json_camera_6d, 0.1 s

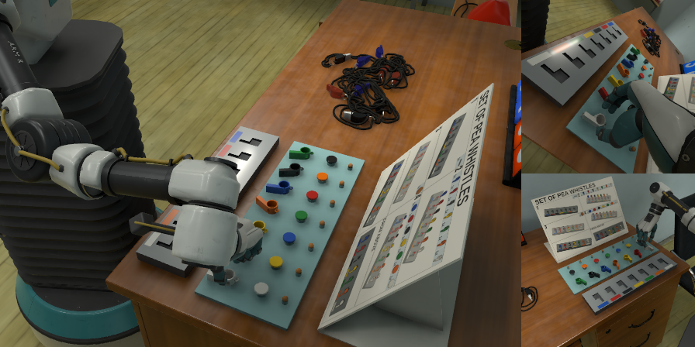R -56 155 810, -1 75 66, 27 -64 72, 33, tips 15 23 125, 24 71 125, 6 70 125, -10 40 67, -21 39 60. Camera 701, 0 -75 -66
{"arm": {"position": [-0.056, 0.155, 0.810], "rotation": [-0.962, -0.186, 0.202, 0.274, -0.638, 0.720], "gripper": 0.033, "thumb": [0.015, 0.023, 0.125], "index": [0.024, 0.071, 0.125], "middle": [0.006, 0.070, 0.125], "ring": [-0.010, 0.040, 0.067], "little": [-0.021, 0.039, 0.060]}}

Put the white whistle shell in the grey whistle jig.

{"arm": {"position": [-0.056, 0.162, 0.815], "rotation": [-0.962, -0.182, 0.205, 0.274, -0.631, 0.726], "gripper": 0.033, "thumb": [0.015, 0.023, 0.125], "index": [0.024, 0.071, 0.125], "middle": [0.006, 0.070, 0.125], "ring": [-0.010, 0.040, 0.067], "little": [-0.021, 0.038, 0.059]}}
